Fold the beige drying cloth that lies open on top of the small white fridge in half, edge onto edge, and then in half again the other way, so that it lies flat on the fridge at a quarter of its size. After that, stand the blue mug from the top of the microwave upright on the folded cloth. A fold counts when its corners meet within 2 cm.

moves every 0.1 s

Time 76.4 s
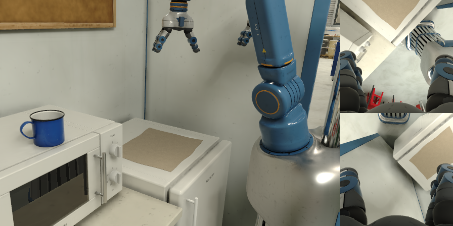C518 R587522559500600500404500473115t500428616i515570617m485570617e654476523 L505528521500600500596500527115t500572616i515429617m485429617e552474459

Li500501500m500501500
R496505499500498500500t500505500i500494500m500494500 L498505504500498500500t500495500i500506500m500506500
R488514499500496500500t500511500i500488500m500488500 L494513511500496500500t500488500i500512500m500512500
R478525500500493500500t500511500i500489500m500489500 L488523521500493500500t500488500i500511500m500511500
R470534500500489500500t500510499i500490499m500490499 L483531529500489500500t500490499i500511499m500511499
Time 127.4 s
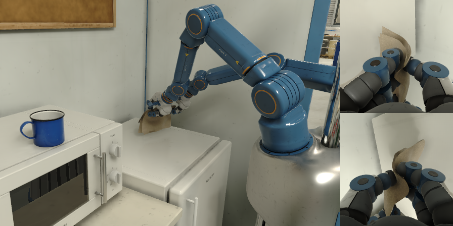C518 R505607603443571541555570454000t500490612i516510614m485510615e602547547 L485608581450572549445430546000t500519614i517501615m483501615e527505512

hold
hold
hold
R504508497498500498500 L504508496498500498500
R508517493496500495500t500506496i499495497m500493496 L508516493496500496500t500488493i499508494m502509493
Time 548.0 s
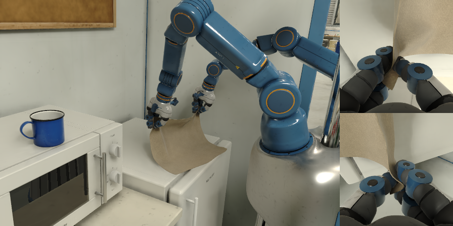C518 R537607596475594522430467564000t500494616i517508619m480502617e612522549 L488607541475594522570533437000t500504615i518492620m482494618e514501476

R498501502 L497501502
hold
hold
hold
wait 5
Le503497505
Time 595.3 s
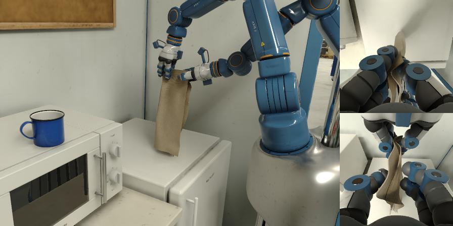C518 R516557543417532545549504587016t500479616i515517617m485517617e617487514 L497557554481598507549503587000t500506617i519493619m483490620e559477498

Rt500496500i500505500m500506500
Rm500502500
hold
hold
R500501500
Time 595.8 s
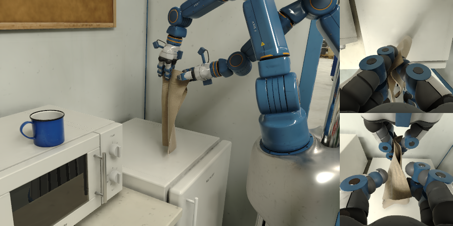C518 R516557543417532545549504587025t500476616i515522617m485523617e617487514 L497557554481598507549503587000t500506617i519493619m483490620e559477498

R500502500
R500503500
R500504499
R500504499
R500504500
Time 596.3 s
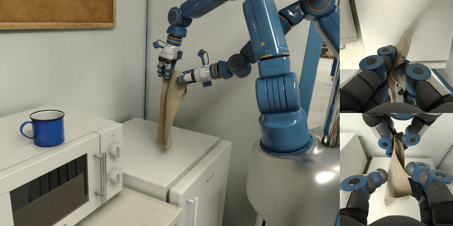C518 R516559543417532545549504587025t500476616i515522617m485523617e616488515 L497557554481598507549503587000t500506617i519493619m483490620e559477498

hold
hold
hold
hold
hold
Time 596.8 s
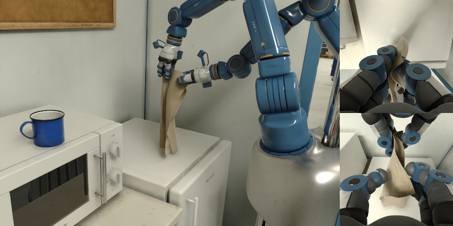C518 R516560543417532545549504587025t500476616i515522617m485523617e616488515 L497557554481598507549503587000t500506617i519493619m483490620e559477498

hold
hold
hold
hold
hold
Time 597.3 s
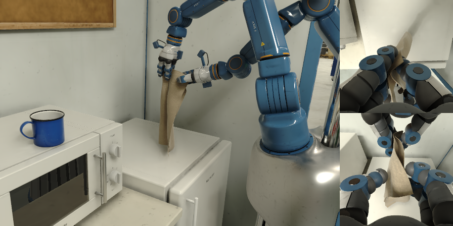C518 R516560543417532545549504587025t500476616i515522617m485523617e616488515 L497557554481598507549503587000t500506617i519493619m483490620e559477498

hold
hold
hold
hold
hold
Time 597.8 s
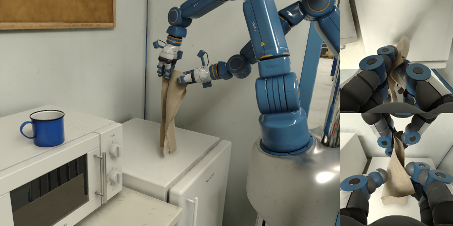C518 R516560543417532545549504587025t500476616i515522617m485523617e616488515 L497557554481598507549503587000t500506617i519493619m483490620e559477498

hold
hold
hold
hold
hold
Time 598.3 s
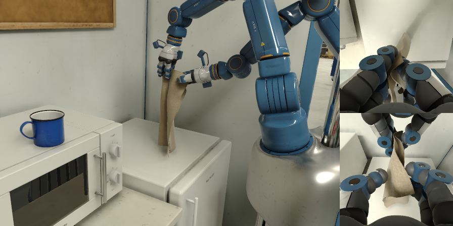C518 R516560543417532545549504587025t500476616i515522617m485523617e616488515 L497557554481598507549503587000t500506617i519493619m483490620e559477498

hold
hold
hold
hold
hold
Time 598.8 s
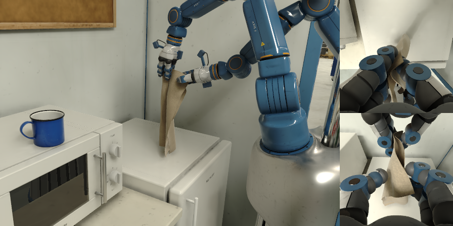C518 R516560543417532545549504587025t500476616i515522617m485523617e616488515 L497557554481598507549503587000t500506617i519493619m483490620e559477498

hold
hold
hold
hold
hold
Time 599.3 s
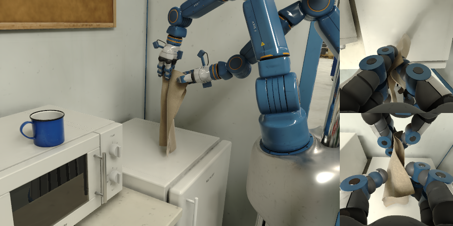C518 R516560543417532545549504587025t500476616i515522617m485523617e616488515 L497557554481598507549503587000t500506617i519493619m483490620e559477498

hold
hold
hold
hold
hold
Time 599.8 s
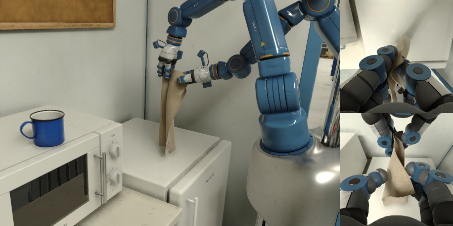C518 R516560543417532545549504587025t500476616i515522617m485523617e616488515 L497557554481598507549503587000t500506617i519493619m483490620e559477498

hold
hold
hold
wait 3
R501500500501500501500t500495500i500506500m500505500
R502500500501500502500t500490500i500511500m500510500
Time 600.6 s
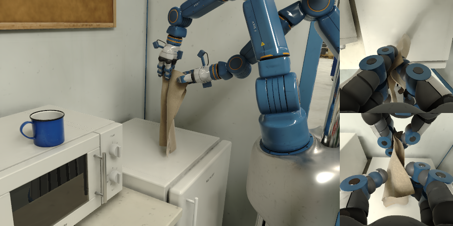C518 R516560544417532545549503587026t500475616i515523617m485523617e616488515 L497557554481598507549503587000t500506617i519493619m483490620e559477498

R503502501502501503500
R504503502504500504500
R503504502504500505500
R502504502504500506500m500502500
R501506502505500507500
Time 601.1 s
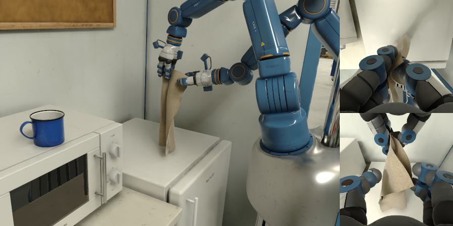C518 R517562545415522547549503587044t500466616i515533617m485532617e614491518 L497557554481598507549503587000t500506617i519493619m483490620e559477498

R500507501506500508500
R500509500507500509500
R500511500507500509500
R500513500506501509500
R500512500506501508500
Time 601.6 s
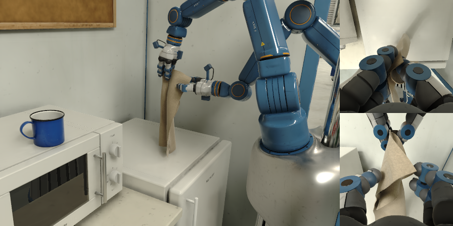C518 R517567545413504549549501587045t500466616i515533617m485533617e605500520 L497557554481598507549503587000t500506617i519493619m483490620e559477498

R501509500504500506500
R501506500503500504500
hold
R500501499
hold
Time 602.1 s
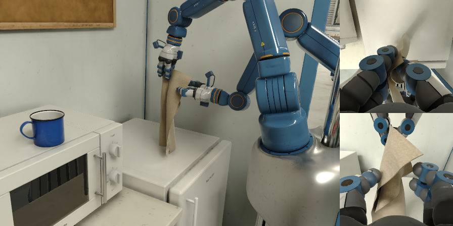C518 R517570545413494549549500587045t500466616i515533617m485533617e601505521 L497557554481598507549503587000t500506617i519493619m483490620e559477498

hold
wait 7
Le503500502
Le510501507
Le514503512
Le515503513
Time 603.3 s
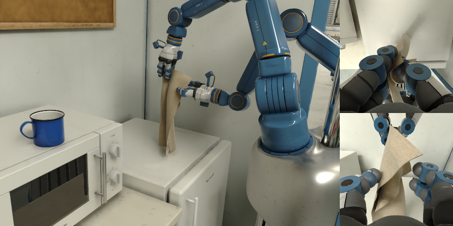C518 R517571545413494549549500587045t500466616i515533617m485533617e601505521 L497557554481598507549503587000t500506617i519493619m483490620e562478502

R501500499 L500499500501501501500
R502501498 L500498500501501502500
R505502496 L500497498502500504500
R508502494 L501497499504500505500
R510503493 L501496500505500507500
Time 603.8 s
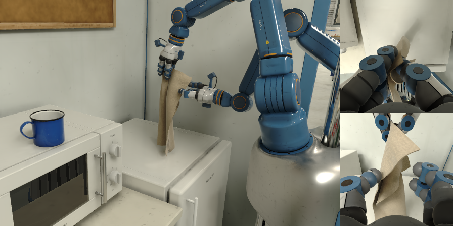C518 R520572543413494549549500587045t500466616i515533617m485533617e601505521 L498556554474596511549503587000t500506617i519493619m483490620e566477501

R510504493 L500496499505500508500
R509504494 L500496499506500510500
R508503495e499499496 L501497499507500512500
R507503497 L501497499508501514500
R506502498 L501496499508501514500
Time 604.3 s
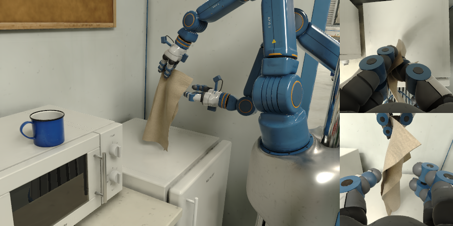C518 R524573541413494549549500587045t500466616i515533617m485533617e601505520 L498554554456587522549503587000t500506617i519493619m483490620e575474497

R505502498 L501497500508500514500
R504503498 L501498500509500514500
R504503499 L502497499509501515500
R503502499 L502497498509501515500
R502501499 L501498499508500513500
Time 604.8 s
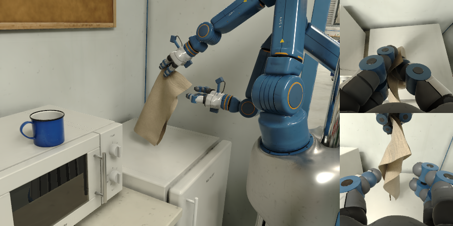C518 R527575540413494549549500587045t500466616i515533617m485533617e601505520 L499553553433565535549503587000t500506617i519493619m483490620e589475498

R502501500 L501498499507500511500
R501501500 L501499500505501509500
L501499500503501506500
L500500499502500503500
L500500499
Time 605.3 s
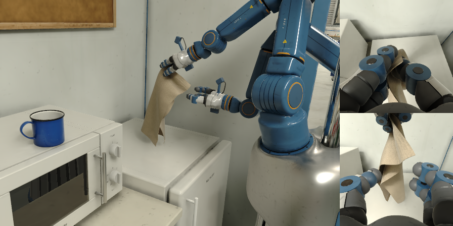C518 R527575540413494549549500587045t500466616i515533617m485533617e601506520 L499553553426554540549503587000t500505617i519493619m483490620e595478502

hold
hold
hold
hold
hold
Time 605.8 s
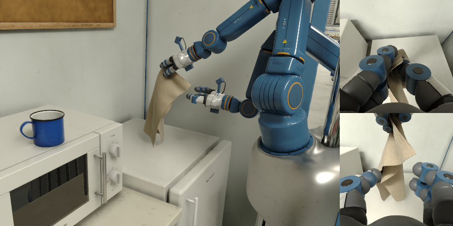C518 R527575540413494549549500587045t500466616i515533617m485533617e601506520 L499553553426554540549503587000t500505617i519493619m483490620e595478502

hold
hold
hold
hold
hold
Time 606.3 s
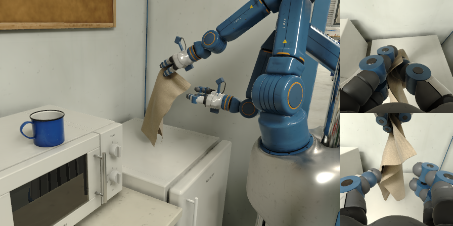C518 R527575540413494549549500587045t500466616i515533617m485533617e601506520 L499553553426554540549503587000t500505617i519493619m483490620e595478502

hold
hold
hold
hold
hold
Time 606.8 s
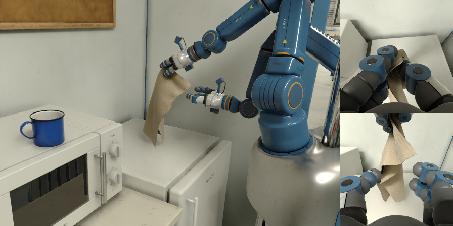C518 R527575540413494549549500587045t500466616i515533617m485533617e601506520 L499553553426554540549503587000t500505617i519493619m483490620e595478502

hold
hold
hold
hold
hold
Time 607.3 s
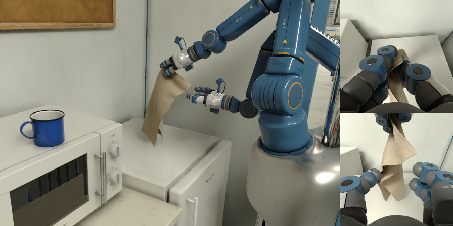C518 R527575540413494549549500587045t500466616i515533617m485533617e601506520 L499553553426554540549503587000t500505617i519493619m483490620e595478502

hold
R501500501500499500500 L499498500501500501500
R502500502 L499497500503500502500
R504500504500498500500 L498494499505499505500e501500500
R505500506500497500500 L498492499507499507500e501500500
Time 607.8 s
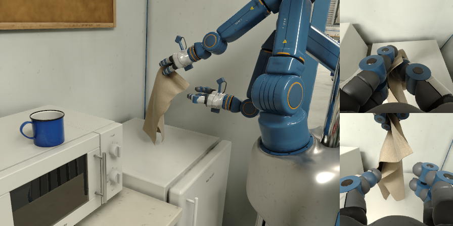C518 R528575542412494547547500588045t500466616i515533617m485533617e601505521 L498551553423548542548501588000t500505617i519493619m483490620e595478502

R506500508500496500500 L497490499508499508500
R506500509500495500500 L496489499509499509500
R507500509500495500500 L496490498510499510500
R507500509500496500500 L497490499510499509500
R506500508500496500500 L497490499510499509500e498503507
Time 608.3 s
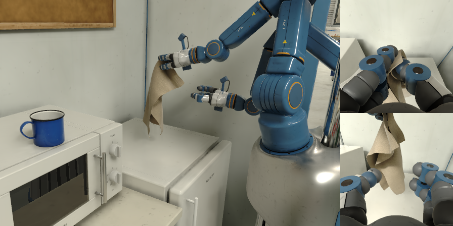C518 R531576547408495540540500592045t500466616i515533617m485533617e604505526 L496545553416526547547495588000t500505616i519493619m483490620e596480505

R506500508500496500500 L496489499510499509500e493501506
R506500508500496500500 L496490498509498509500e494503508
R507500509500496500500 L496490499509498509500e497506512
R507501508500496500500 L497490499509499509500e498508514
R506500507500496500500 L497491499508500508500
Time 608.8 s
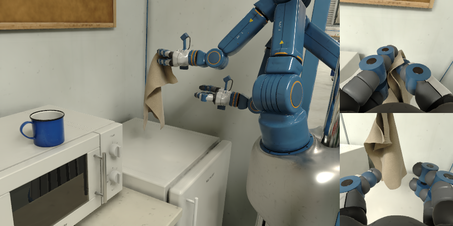C518 R535576551406495532532500595045t500466616i515533617m485533617e608505531 L494540552412503547547488588000t500505616i519493619m483490620e594482510

R504500505500497500500 L497493499506499506500
R502500503500498500500 L498496499504499504500
L500498500
hold
hold
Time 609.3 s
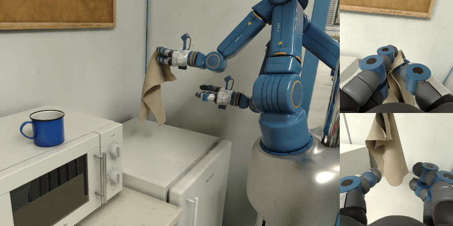C518 R536576553405495530530500595045t500466616i515533617m485533617e609505533 L494539552412497546546486587000t500505616i519493619m483490620e593484514

hold
hold
hold
hold
hold
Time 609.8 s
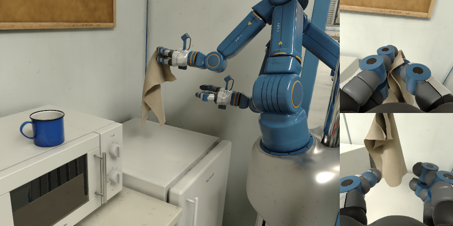C518 R536576553405495530530500595045t500466616i515533617m485533617e609505533 L494539552412497546546486588000t500505616i519493619m483490620e593484514

hold
hold
hold
hold
hold
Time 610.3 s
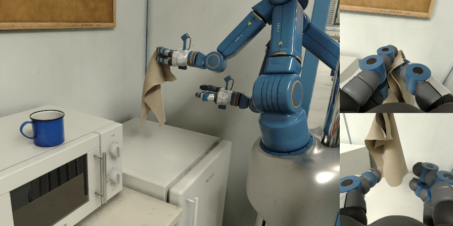C518 R536576553405495530530500595045t500466616i515533617m485533617e609505533 L494539552412497546546486588000t500505616i519493619m483490620e593484514

hold
hold
hold
hold
hold
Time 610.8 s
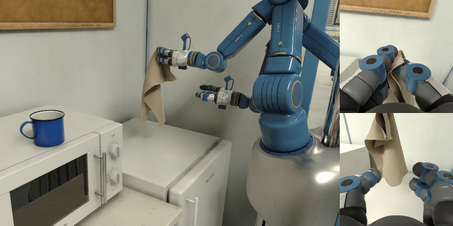C518 R536576553405495530530500595045t500466616i515533617m485533617e609505533 L494539552412497546546486588000t500505616i519493619m483490620e593484514

hold
hold
hold
hold
hold
hold
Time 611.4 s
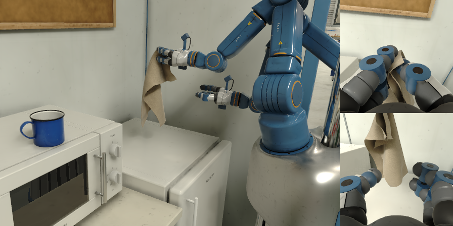C518 R536576553405495530530500595045t500466616i515533617m485533617e609505533 L494539552412497546546486588000t500505616i519493619m483490620e593484514

hold
hold
R500499500 L500500500500500499500
R500498499 L501501500499500498500
R499497498 L501503500497500496500
R499496498 L502505499496500494500
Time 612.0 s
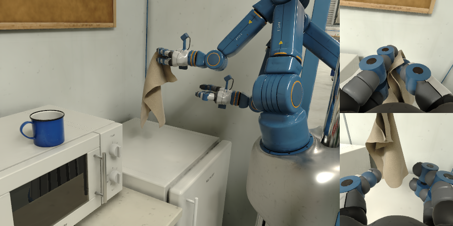C518 R535575553405495530530500595045t500466616i515533617m485533617e609504532 L494540552411501546546487588000t500505616i519493619m483490620e593483512

R499495498 L502506500496500492500
R499495497 L502508500495500491500
R499495497 L502508500494500491500
R499495498 L502507500494500491500
R499495498 L503507501495500491500
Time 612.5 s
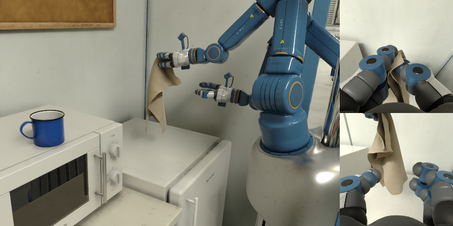C518 R535573551405495530530500595045t500466616i515533617m485533617e610502531 L495544552413521545543487589000t500505616i519493619m483490620e593479505

R499495497 L503508500495500491500
R499495497 L502508500495500491500
R498495498 L502507500495500492500
R498494498e500496495 L502507501495500492500
R499494498e500496494 L502507501494500491500
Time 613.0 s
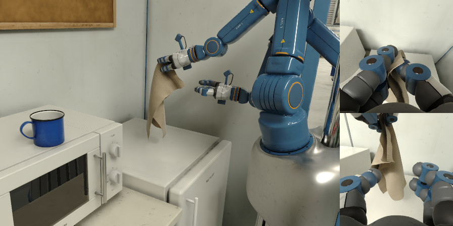C518 R534570550405495530530500595045t500466616i515533617m485533617e611500530 L496548553418538543542488590000t500505616i519493619m483490620e592477502

R500495498 L502507500495500491500
R499496498 L502506500496500493500
L501504500497500495500
R500498499 L500503500498500497500
hold
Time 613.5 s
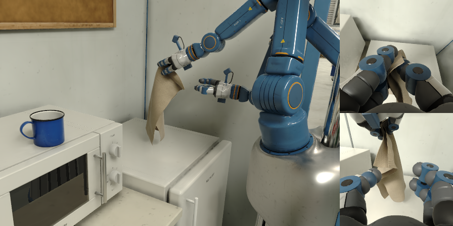C518 R534568550405495530530500595045t500466616i515533617m485533617e612499528 L497551553423550540540490591000t500505616i519493619m483490620e591477501

hold
L501499499
R500500500
hold
hold
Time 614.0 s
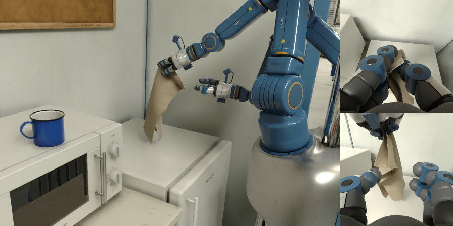C518 R534568550405495530530500595045t500466616i515533617m485533617e612499528 L497551553423550540540490591000t500505616i519493619m483490620e592477500

hold
hold
hold
hold
hold
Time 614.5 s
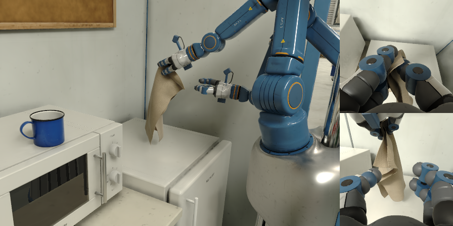C518 R534568550405495530530500595045t500466616i515533617m485533617e612499528 L497551553423550540540490591000t500505616i519493619m483490620e592477500

hold
hold
hold
hold
hold
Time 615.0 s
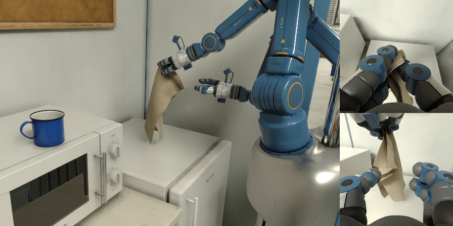C518 R534568550405495530530500595045t500466616i515533617m485533617e612499528 L497551553423550540540490591000t500505616i519493619m483490620e592477500

hold
hold
hold
hold
R500500500500499501500 L500499500501500501500
R501500500500498502500 L500498499501500502500
